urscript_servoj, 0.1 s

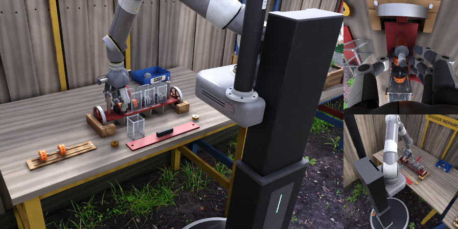R joints -53 53 -27 100 23 42 -8, 531 285 92, 1 -4 -100, 100 8 0, 35, tips 0 -32 176, 30 39 178, 0 27 179, -30 39 178. Torso joints 899. Base. Camera -634 756 719, 74 -48 -47, -52 -85 4
servoj([-0.9227, 0.9300, -0.4673, 1.7431, 0.4015, 0.7282, -0.1372])
rq_move(196)
set_thumb([0.000, -0.032, 0.176])
set_index([0.030, 0.039, 0.178])
set_middle([0.000, 0.027, 0.179])
set_ring([-0.030, 0.039, 0.178])
set_torso([0.899])
set_base([0.000, 0.000, 0.0000])

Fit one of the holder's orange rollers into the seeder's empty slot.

rq_move(194)
set_thumb([0.000, -0.033, 0.176])
set_index([0.030, 0.041, 0.178])
set_middle([0.000, 0.028, 0.179])
set_ring([-0.030, 0.041, 0.178])
set_base([0.000, 0.000, 0.0004])
